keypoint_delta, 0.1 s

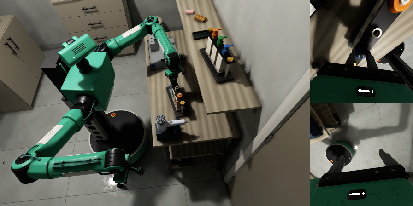R -221 919 235, 0 100 0, -11 0 -99, 110. L 26 1081 921, 0 100 1, -81 0 -59, 32. Base. Camera 1250, -8 82 56, 99 10 0

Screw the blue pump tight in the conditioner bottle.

R500500500500500500500500500 L500501500490499491508500504 B500500500
